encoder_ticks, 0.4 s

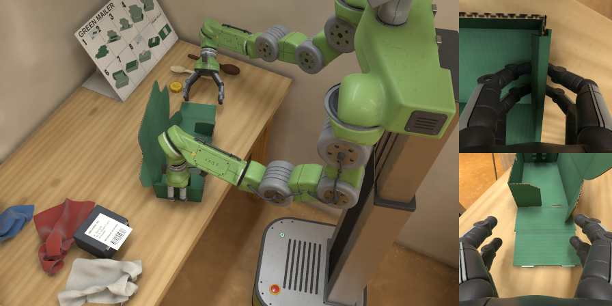R joints 32 32 26 17 109 -148 27, 519 -268 890, -7 87 -49, 100 8 0, 107, tips 18 -61 147, 18 62 147, -18 62 147, -18 -62 147. L joints -10 -7 54 56 47 -130 -29, 507 120 854, 0 0 -100, -7 100 0, 13, tips 18 17 146, 18 -13 146, -18 -12 146, -18 17 146. Torso joints 740. Base. Camera 232 900 2113, 10 -61 -79, -98 -19 2
2416,2410,2349,2246,3290,366,2358,107,18,-61,147,18,62,147,-18,62,147,-18,-62,147,1932,1967,2665,2687,2581,570,1719,13,18,17,146,18,-13,146,-18,-12,146,-18,17,146,740,0,0,2048

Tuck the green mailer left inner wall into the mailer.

2385,2554,2103,2285,3178,507,2220,118,18,-69,147,18,69,147,-18,69,147,-18,-69,147,1932,1966,2666,2687,2581,569,1719,1,18,10,144,18,-5,143,-18,-6,144,-18,9,144,740,0,0,2048
